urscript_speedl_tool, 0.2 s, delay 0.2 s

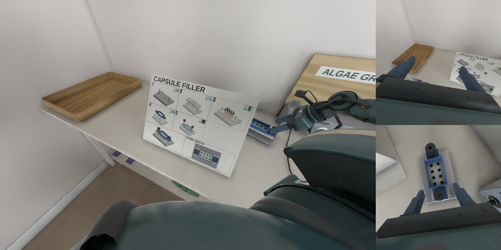R 392 386 401, -41 82 39, 68 0 73, 71. L -325 -30 186, 5 35 94, 95 26 -15, 110. Base. Head -26 43. Camera 1330, 0 69 73, 100 0 0

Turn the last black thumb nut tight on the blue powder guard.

speedl(in_tool([-0.054, -0.003, 0.072, 0.00, 0.00, 0.00]), a=5) # right
rq_move(102) # right
speedl(in_tool([0.000, 0.000, 0.000, 0.00, 0.00, 0.00]), a=5) # left
rq_move(0) # left
set_base([0.000, 0.000, 0.00])
set_head([0.00, 0.00])
